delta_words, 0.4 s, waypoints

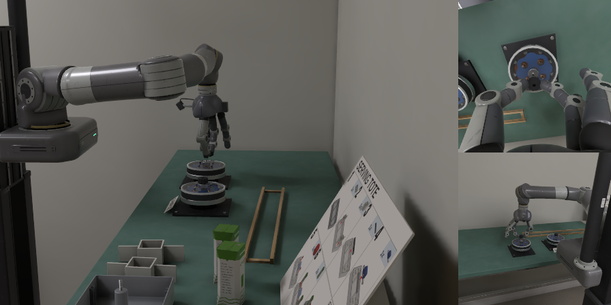R -65 406 1870, 2 100 2, 31 -2 95, 22, tips 0 -24 175, 30 94 176, 0 21 178, -30 94 176. Base. Camera 519, 0 22 98, 100 0 0

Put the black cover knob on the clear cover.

R left 10 down 1 away 1 ccw 29 tipleft 1 close 15t500511496i500500500m500483494r500501500 B500500500
